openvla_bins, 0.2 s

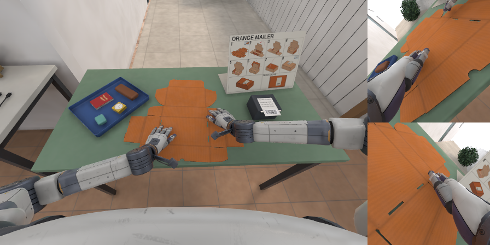R 170 32 743, -4 46 89, -25 -87 43, 24, tips 55 104 75, 27 143 97, 4 142 113, -17 145 97, -40 123 85. L -92 119 682, 3 46 89, -22 87 -44, 24, tips 56 -104 75, 27 -143 97, 5 -142 113, -18 -143 99, -40 -123 85. Base. Head 0 55. Camera 1403, 0 -58 -82

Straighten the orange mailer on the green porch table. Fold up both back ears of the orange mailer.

128 112 106 128 128 128 74 128 128 128 128 128 128 128 135 122 128 128 128 128 128 128 128 112 106 129 128 127 74 128 128 128 128 128 128 127 121 121 128 128 128 128 128 128 128 128 128 128 128
